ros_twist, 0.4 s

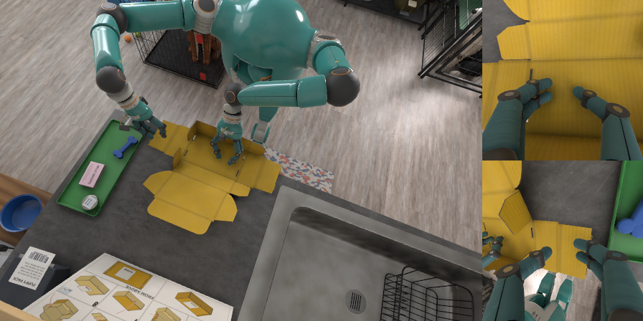R 559 -200 58, 5 38 -92, 9 -92 -37, 35, tips 0 -25 145, 12 25 147, -12 29 148. L 530 47 22, 55 10 -83, -1 -99 -13, 31, tips 0 25 145, 12 -24 147, -12 -24 146. Base. Camera 862 175 829, -39 -8 -92, -37 92 8

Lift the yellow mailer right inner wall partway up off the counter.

right_twist: {linear: {x: -0.173, y: -0.103, z: 0.035}, angular: {x: 0.46, y: 0.17, z: 0.03}}
right_gripper: {position: 0.032}
right_thumb: {thumb_x: 0.000, thumb_y: 0.000, thumb_z: 0.000}
right_index: {index_x: 0.000, index_y: -0.003, index_z: 0.000}
right_middle: {middle_x: 0.000, middle_y: -0.005, middle_z: -0.001}
left_twist: {linear: {x: 0.000, y: 0.000, z: 0.000}, angular: {x: 0.00, y: 0.00, z: 0.00}}
left_gripper: {position: 0.043}
left_thumb: {thumb_x: 0.000, thumb_y: -0.003, thumb_z: 0.001}
left_index: {index_x: 0.000, index_y: 0.000, index_z: 0.000}
left_middle: {middle_x: 0.000, middle_y: 0.000, middle_z: 0.000}
cmd_vel: {linear: {x: 0.000, y: 0.000}, angular: {z: 0.000}}
